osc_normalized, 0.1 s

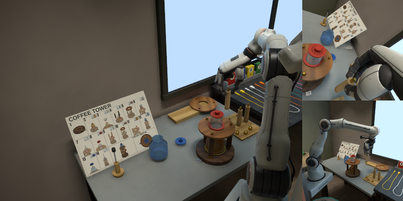R 411 -412 278, 0 0 -100, 87 50 0, 15, tips 21 49 176, 34 85 178, 9 84 177, -14 61 79, -31 60 72. Base. Camera -84 663 935, 59 -62 -52, -75 -66 -7

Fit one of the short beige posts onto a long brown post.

[0.026, 0.097, 0.108, 0.000, 0.000, 0.000, 1.00, 0.000, 0.000, 0.000, 0.000, 0.000, 0.000, 0.000, 0.000, 0.000, 0.000, 0.000, 0.000, 0.000, 0.000, 0.000, 0.000, 0.000, 0.000]
